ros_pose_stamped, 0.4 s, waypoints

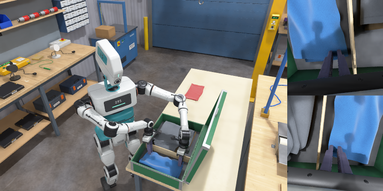R 354 131 35, 17 -6 -98, 57 -81 15, 14. L 556 264 34, 6 -13 -99, -57 81 -14, 14. Base. Camera 1316 -389 1319, -73 37 -57, 48 88 -4
right_pose: {position: {x: 0.3539, y: 0.1309, z: 0.0346}, orientation: {x: 0.949, y: 0.303, z: 0.073, w: 0.055}}
right_gripper: {position: 0.0136}
left_pose: {position: {x: 0.5559, y: 0.2638, z: 0.0335}, orientation: {x: -0.301, y: 0.951, z: -0.072, w: 0.006}}
left_gripper: {position: 0.0140}
base: {forward: 0.0000, left: 0.0000, turn_left: 0.000}

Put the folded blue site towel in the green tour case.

right_pose: {position: {x: 0.3461, y: 0.1419, z: 0.0316}, orientation: {x: 0.949, y: 0.304, z: 0.072, w: 0.053}}
right_gripper: {position: 0.0135}
left_pose: {position: {x: 0.5532, y: 0.2674, z: 0.0313}, orientation: {x: -0.301, y: 0.951, z: -0.072, w: 0.006}}
